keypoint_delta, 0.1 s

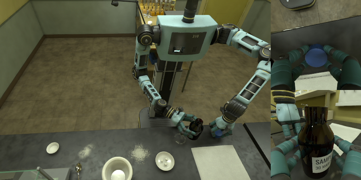R 333 760 455, 78 9 -62, -62 0 -78, 60, tips 19 -37 130, 19 39 131, -19 39 131, -19 -38 131. L 474 804 463, 0 100 0, 99 0 -13, 28, tips 19 23 130, 19 -22 131, -19 -21 131, -19 23 131. Camera 826, 2 72 70, 100 -2 0

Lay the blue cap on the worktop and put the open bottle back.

R476485502484501476497501504t500532492i500449480m500449480r500549480 L500497501513500498486499502t499508500i500492499m500491499r500506499
